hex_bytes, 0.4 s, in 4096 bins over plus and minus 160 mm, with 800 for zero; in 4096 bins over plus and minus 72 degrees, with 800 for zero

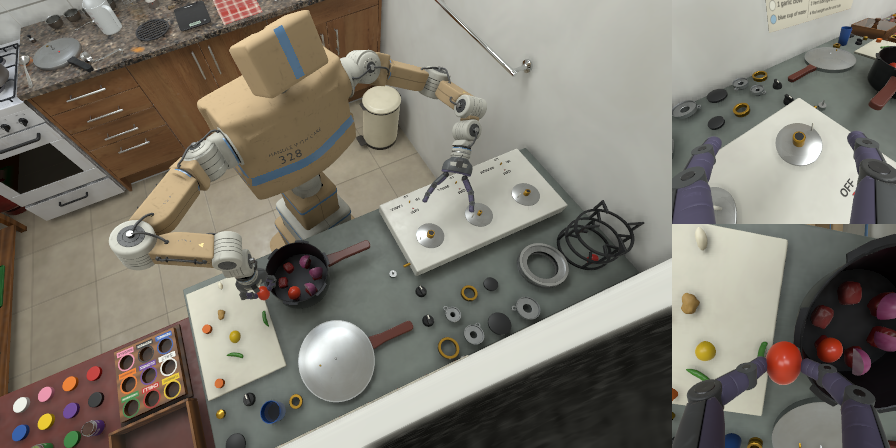R -321 1035 313, 0 100 -2, 87 1 50, 31, tips 0 -24 146, 0 23 146. L 285 985 578, -25 53 -81, -95 0 30, 126, tips 0 75 146, 0 -74 147. Base. Camera 1970, -7 88 46, 100 8 0

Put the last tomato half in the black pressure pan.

AAEBD982A7FD8046DAE00800800800800800800800800800800800800000800800800800800800800800800
